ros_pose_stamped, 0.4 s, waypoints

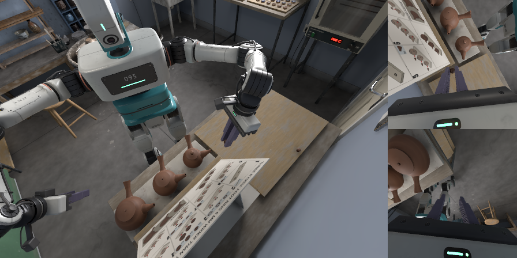R 450 -327 197, -41 13 -90, -30 -96 0, 45. L 506 249 269, 1 -26 -97, -100 -2 0, 16. Base. Camera 766 72 836, -53 13 -84, 37 93 -9
right_pose: {position: {x: 0.4500, y: -0.3271, z: 0.1971}, orientation: {x: -0.965, y: 0.145, z: 0.216, w: 0.035}}
right_gripper: {position: 0.0450}
left_pose: {position: {x: 0.5056, y: 0.2494, z: 0.2692}, orientation: {x: 0.707, y: -0.695, z: 0.093, w: 0.090}}
left_gripper: {position: 0.0155}
base: {forward: 0.0000, left: 0.0000, turn_left: 0.000}

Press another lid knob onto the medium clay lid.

right_pose: {position: {x: 0.4501, y: -0.3271, z: 0.1970}, orientation: {x: -0.965, y: 0.145, z: 0.216, w: 0.035}}
left_pose: {position: {x: 0.4701, y: 0.1090, z: 0.3055}, orientation: {x: 0.719, y: -0.682, z: 0.097, w: 0.093}}
left_gripper: {position: 0.0000}
base: {forward: 0.0000, left: 0.0001, turn_left: 0.000}
